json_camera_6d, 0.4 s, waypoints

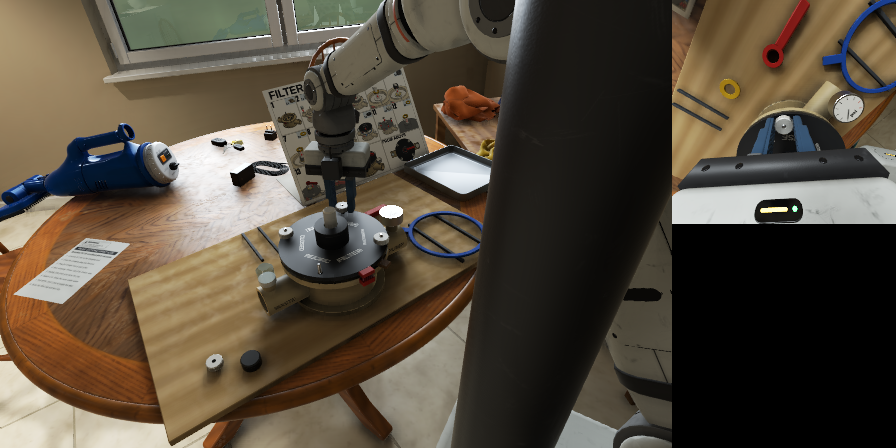R 12 -38 749, 10 82 57, 95 9 -28, 26. Base. Camera 529, -10 -81 -57
{"arm": {"position": [0.012, -0.038, 0.749], "rotation": [0.281, -0.570, 0.772, 0.955, 0.086, -0.284], "gripper": 0.026}, "base": [0.000, 0.000, 0.000]}

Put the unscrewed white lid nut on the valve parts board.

{"arm": {"position": [0.012, -0.038, 0.749], "rotation": [-0.530, -0.447, 0.721, 0.843, -0.367, 0.392], "gripper": 0.014}, "base": [0.000, 0.000, 0.000]}
